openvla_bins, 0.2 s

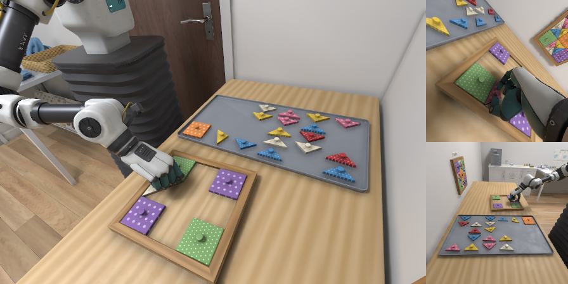R -122 108 542, 11 75 65, 94 14 -32, 10, tips 17 29 106, 18 64 108, 7 44 70, -10 41 62, -22 39 56. Base. Camera 440, -11 -75 -65

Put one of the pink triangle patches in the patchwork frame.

127 122 122 128 128 128 29 128 128 128 128 129 127 128 128 128 128 128 128 128 128 128 128 128 128
